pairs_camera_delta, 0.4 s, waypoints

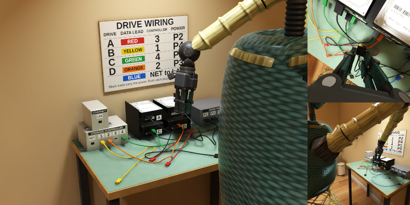R 118 27 1497, -10 98 15, 76 -2 65, 23. Base. Camera 619, -3 -95 -30

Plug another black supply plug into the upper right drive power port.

position x=-9 y=+10 z=+40 rotation rx=+0.2 ry=+12.9 rz=+5.7 grip=-9 | base forward=+0 left=+0 turn_left=+0.0
